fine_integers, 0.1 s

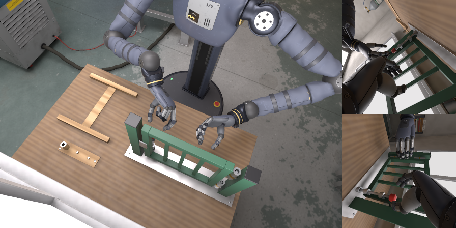R 539 79 197, 73 8 -67, -9 100 3, 48, tips 15 15 124, 23 78 125, 6 79 126, -10 40 64, -22 39 56. L 497 270 168, 99 14 0, -14 99 3, 34, tips 15 -22 124, 21 -71 126, 4 -71 125, -13 -72 122, -28 -74 109. Base. Camera 833 261 966, -41 -19 -89, -53 85 6
53860,7936,19666,-900,23097,768,4825,1469,1533,12385,2349,7839,12524,650,7878,12558,-967,4034,6351,-2156,3908,5615,49697,27003,16800,-915,15656,1331,3369,1491,-2241,12443,2101,-7119,12580,367,-7101,12548,-1273,-7181,12165,-2780,-7384,10928,0,0,0

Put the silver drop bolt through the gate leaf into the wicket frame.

50783,7597,21248,-893,23124,757,4878,1473,1509,12379,2328,7888,12605,646,7891,12553,-967,4034,6551,-2149,3945,5731,49697,26999,16801,-917,15657,1332,3357,1505,-2250,12445,2098,-7126,12578,363,-7109,12544,-1271,-7206,12160,-2775,-7403,10927,2,0,0
